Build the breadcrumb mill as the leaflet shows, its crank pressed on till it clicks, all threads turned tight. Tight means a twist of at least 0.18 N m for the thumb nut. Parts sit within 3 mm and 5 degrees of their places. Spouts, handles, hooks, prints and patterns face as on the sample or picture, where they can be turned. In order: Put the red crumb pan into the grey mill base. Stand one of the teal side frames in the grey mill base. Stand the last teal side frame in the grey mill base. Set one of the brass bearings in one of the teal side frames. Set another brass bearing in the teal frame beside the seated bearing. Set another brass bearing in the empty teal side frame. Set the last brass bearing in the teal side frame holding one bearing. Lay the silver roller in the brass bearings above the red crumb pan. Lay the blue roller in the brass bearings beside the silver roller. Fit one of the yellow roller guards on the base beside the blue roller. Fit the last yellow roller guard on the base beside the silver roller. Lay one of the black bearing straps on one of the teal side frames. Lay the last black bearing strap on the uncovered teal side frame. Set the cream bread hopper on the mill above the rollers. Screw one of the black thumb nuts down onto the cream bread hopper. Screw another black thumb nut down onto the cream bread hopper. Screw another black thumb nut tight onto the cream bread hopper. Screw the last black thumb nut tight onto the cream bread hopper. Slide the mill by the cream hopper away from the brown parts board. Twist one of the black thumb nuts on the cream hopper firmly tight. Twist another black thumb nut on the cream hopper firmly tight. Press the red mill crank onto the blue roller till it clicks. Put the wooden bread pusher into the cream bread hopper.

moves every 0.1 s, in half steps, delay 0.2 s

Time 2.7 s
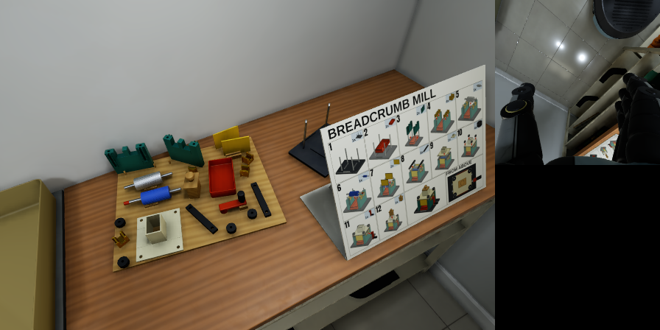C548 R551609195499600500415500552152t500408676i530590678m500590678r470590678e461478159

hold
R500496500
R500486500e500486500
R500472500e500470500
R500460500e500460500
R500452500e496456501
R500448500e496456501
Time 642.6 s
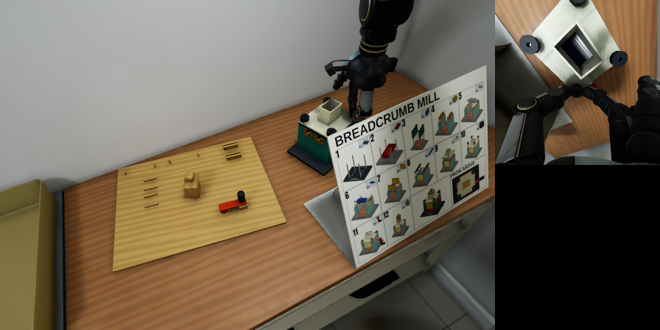C548 R571626410500600505502495600018t500477675i530610668m500518677r470613666e573466335

R500498500500514500500
R500498500500524500500i500502499r500492504
R500498500500530500500r500493504
R500498500500532500500r500493504
R500498500500532500500
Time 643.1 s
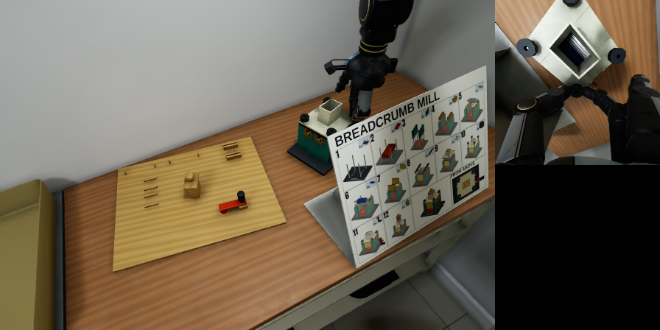C548 R571626410500600505511495599019t500477675i530603674m500518678r470602672e571466335

R498498499500530500500
R500498500500520500500
R501498498
hold
hold
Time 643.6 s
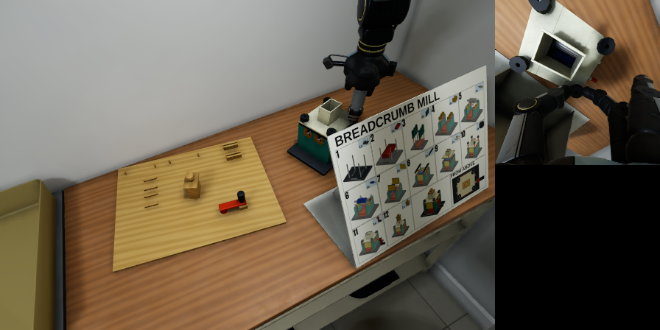C548 R570626410501600505536495593017t500477675i530606672m500518677r470595676e567467334

R501498498501506498500
R502498496500510500500
R501498498500512500500
R501498498500512500500
R501498498
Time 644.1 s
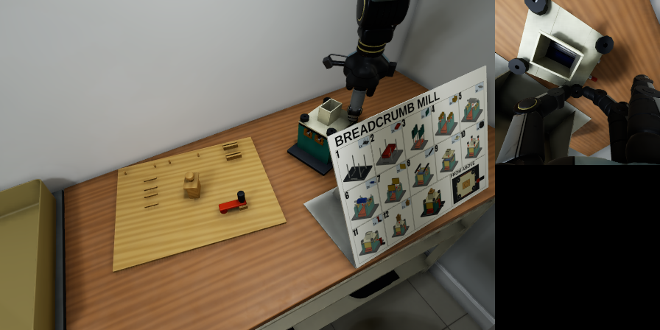C548 R571626410502600505540494591017t500477675i530606672m500518677r470595676e565467334

hold
hold
R501498498500506500500
R501498498500512500500
R501498498500514500500
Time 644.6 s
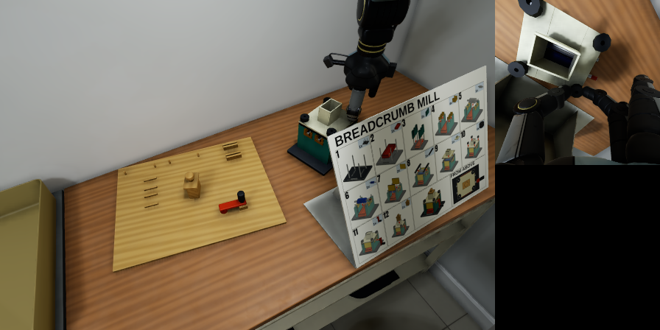C548 R571626410502600505543494590017t500477675i530606672m500518677r470595676e565467334

R500498500500512500500
R500498500500508500500
hold
hold
hold
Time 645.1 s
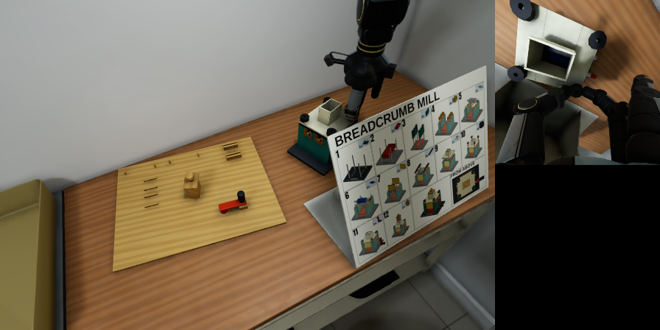C548 R571626410503600505551494586017t500477675i530606672m500517677r470595676e563467333

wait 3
Rt500514495i500501499m500477490
R498496499t500501500i500501500m500499500
Rt500499500m500501500
Ri500501499
Rt500499499m500499499
Rm500499499
Rt500495500i500502499m500504499r500502499
Rt500492501i500510493m500508500r500515492
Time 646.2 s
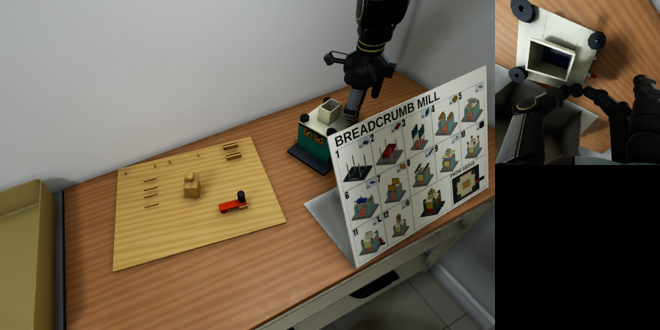C548 R571626410503600505552494585022t500475675i530605672m500520678r470595676e563467333

Rt500493501i500513490m500508500r500520488
Rt500497501i500511492m500505501r500520487
Ri500511491r500516489
Rt500501500r500511492
Ri500504496r500507494
Rt500501500i500504496
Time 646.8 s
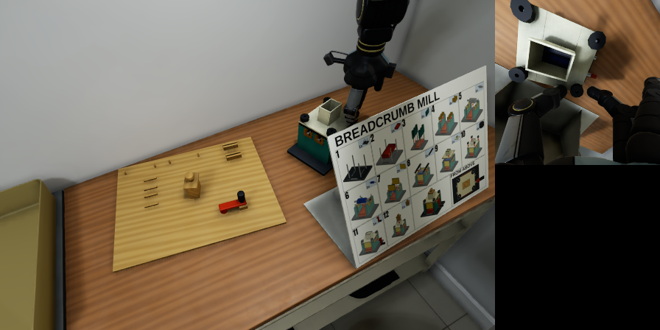C548 R570626410503600505552494585036t500469676i530620661m500528678r470617663e563467333

R500494500r500502498
R501484498r500503497
R497468497500504500500r500503497
R492456492500514500500r500505496
R483454484500526500500
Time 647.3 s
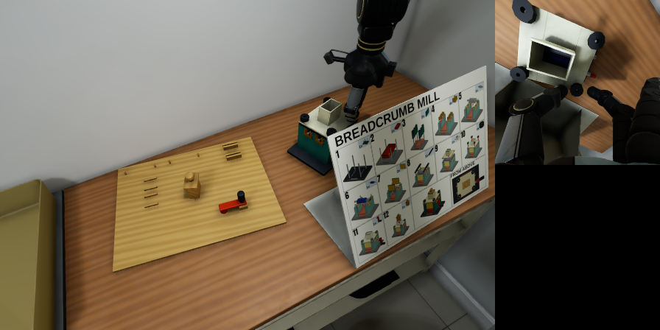C548 R571624410503600505552494585036t500470676i530620661m500528678r470621660e563466332

R472464474498540499500r500505496
R464472469498554499500r500504496
R457480464500562500500r500502498
R454484460499566502500
R455488458497568501500
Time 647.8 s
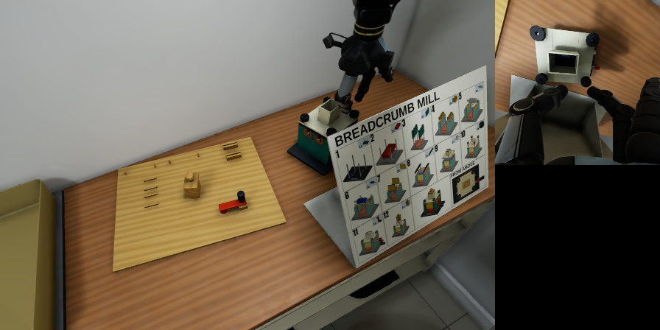C548 R565614405504600504575494566035t500470676i530620661m500528678r470624658e555461323

R459496464498562499500
R464508469498552499500
R474522475500538500500
R485532485500526500500
R491534491500514500500
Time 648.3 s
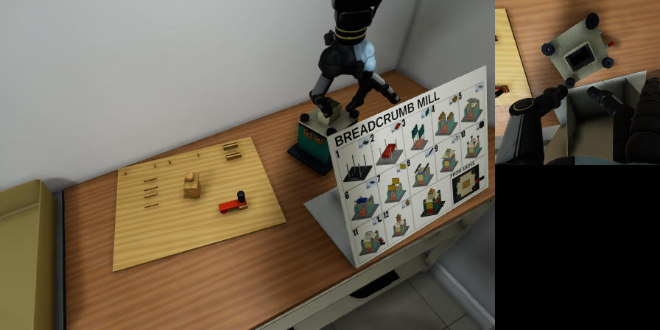C548 R554612394505600501599495513035t500470676i530620661m500528678r470625657e542460314

R495524498
R500514500
hold
hold
hold
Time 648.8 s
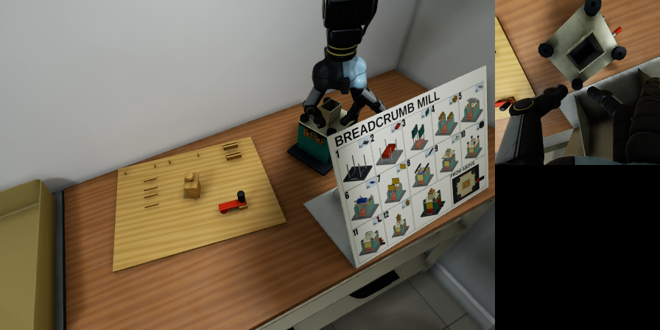C548 R551619392505600500600495501035t500470676i530620661m500528678r470625657e538464315

hold
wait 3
R500508500i500504496m500498499
R500516500t500504499i500503497m500493498r500497502
R503524499t500501500i500504496m500498500r500499500
R503526499t500503499i500504496m500496499r500499500
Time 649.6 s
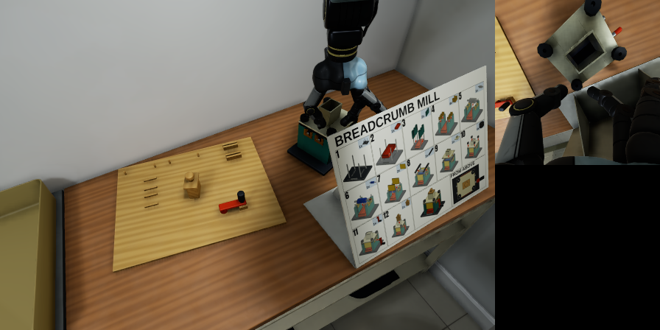C548 R551620392505600500600495501035t500470676i530620661m500528678r470625657e538464316

R501522498t500500501i500503497m500502501r500502499
R500516500r500501500
R502508501i500503497r500501500
Ri500506494
Ri500507494
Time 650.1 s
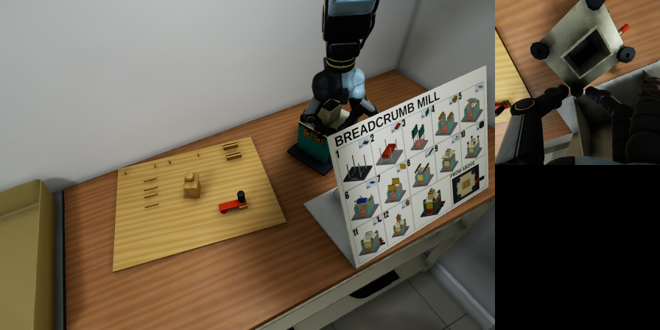C548 R551626392505600500600495501030t500472676i530618663m500525678r470625656e537467319

hold
Rt500502500m500498500
Rt500506500m500495500
hold
Rt500506500m500495500
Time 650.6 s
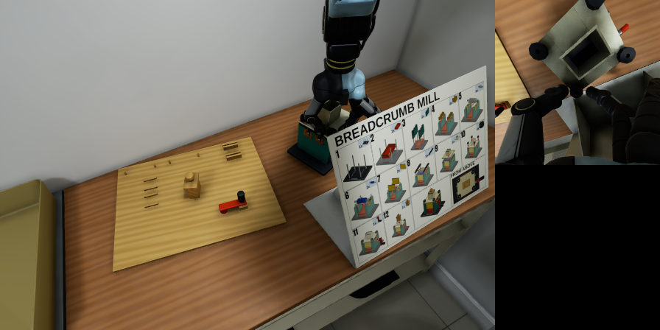C548 R552626392505600500600495501031t500472676i530623658m500526678r470625657e537467320

Rt500500499m500495500
Rt500500499m500495500
Rt500507498m500493498
Rt500519494i500497502m500477490r500497503
Rt500529488i500494505m500463480r500493506
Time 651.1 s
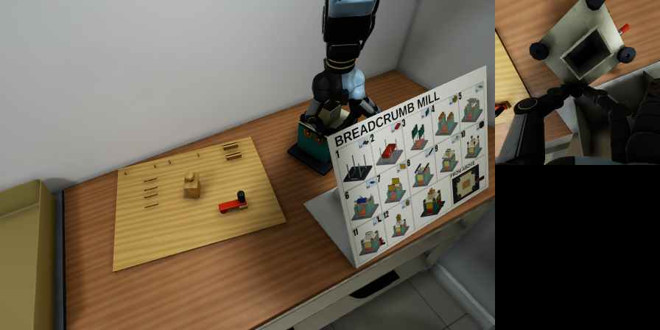C548 R552626392505600500600495501022t500475676i530624658m500520678r470625657e537467319

Rt500531485i500490508m500459475r500490508
Rt500531485i500492506m500458475
Ri500495504r500492506
Rt500530486i500498502r500492505
Rr500492505
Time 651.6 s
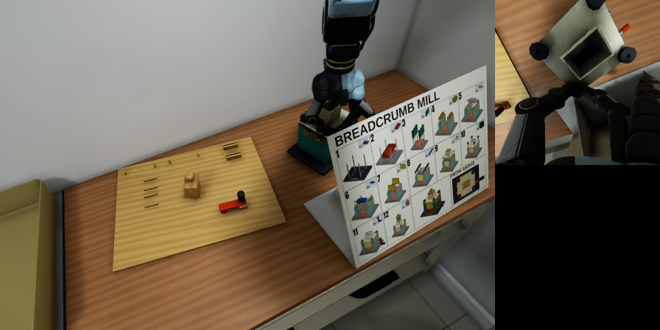C548 R551626392505600500600495501017t500478675i530610669m500518677r470615665e537467320

Ri500499500r500492505
R500498500498502499500r500492505
R500498500500514500500r500492505
R502498501500526500500
R503498499500530500500
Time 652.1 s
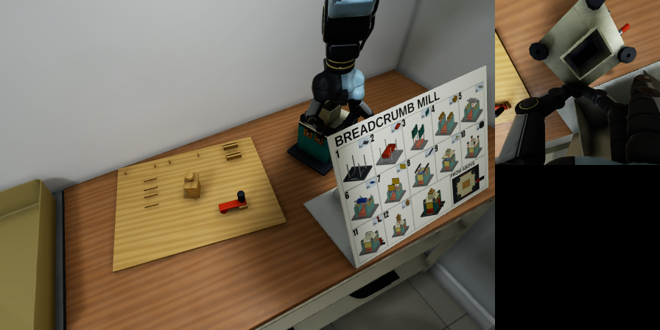C548 R551626392505600499600495499017t500478675i530604673m500518678r470603672e536468319

R502498501500530500500
R501498498500520500500
hold
hold
Rt500523490i500505497m500467483
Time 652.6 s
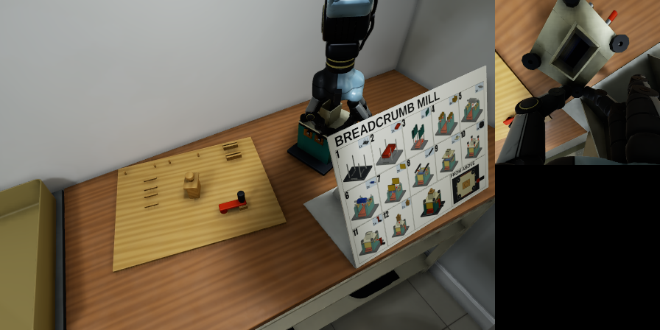C548 R551626392505600499597495478017t500478675i530602674m500518678r470599675e533469319

Rt500508498i500502499m500488496
Rt500499500i500501500m500500501
Ri500499501m500501500
Rt500500499
Rt500500499m500500499
